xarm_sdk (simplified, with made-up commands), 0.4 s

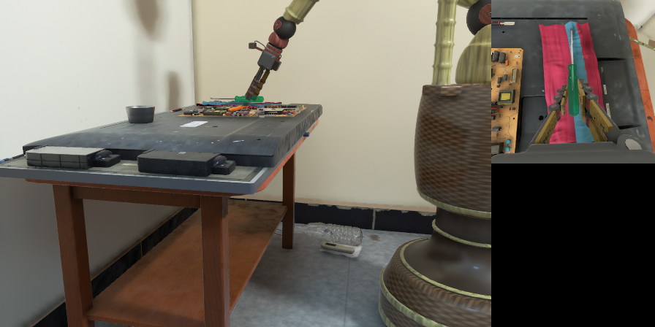R 590 568 701, 30 39 -87, 87 -49 8, 21. Camera -1047 951 806, 95 -21 -22, -22 -98 -1
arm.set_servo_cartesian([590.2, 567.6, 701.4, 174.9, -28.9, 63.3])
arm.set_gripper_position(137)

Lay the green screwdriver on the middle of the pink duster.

arm.set_servo_cartesian([585.8, 570.0, 684.8, 175.0, -28.7, 63.3])
arm.set_gripper_position(215)
